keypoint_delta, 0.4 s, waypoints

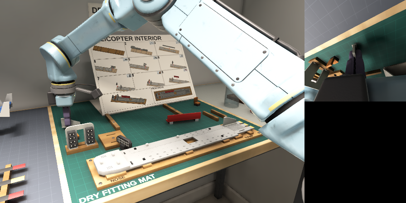R -250 260 578, -1 100 -1, -24 1 97, 2. Camera 287, 0 32 95, 100 -1 0

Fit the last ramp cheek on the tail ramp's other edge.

R502482499499500504501500496
